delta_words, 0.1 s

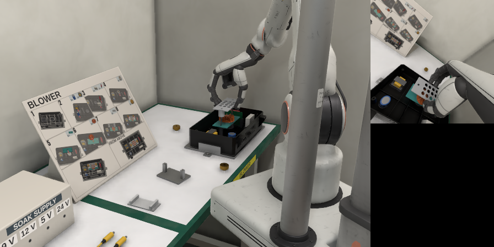R 148 502 1461, -2 100 1, -88 -2 47, 52, tips 22 29 177, 34 103 178, 9 103 178, -14 60 81, -31 59 73. Camera 632, 0 37 93, 100 0 0

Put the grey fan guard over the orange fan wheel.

R down 1 away 1 close 15t501507499i499496499m500496499r500500500l501500501
